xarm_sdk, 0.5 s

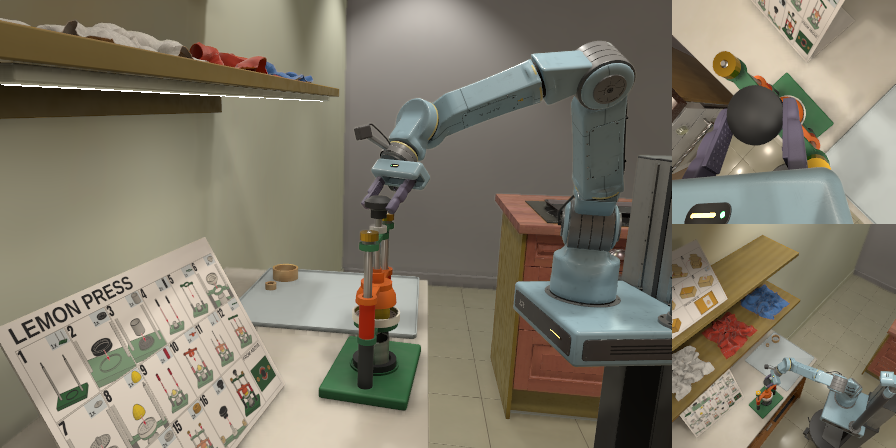R 613 246 327, 55 45 -70, 63 -78 -1, 49. Base. Camera 733 1178 495, -6 -97 -22, -100 6 1
arm.set_servo_cartesian([612.6, 245.8, 326.7, -179.4, -45.6, 38.4])
arm.set_gripper_position(574)
base.move(0.0, 0.0, 0.0)

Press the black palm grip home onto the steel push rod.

arm.set_servo_cartesian([613.1, 246.3, 329.3, -179.4, -45.6, 38.4])
arm.set_gripper_position(366)
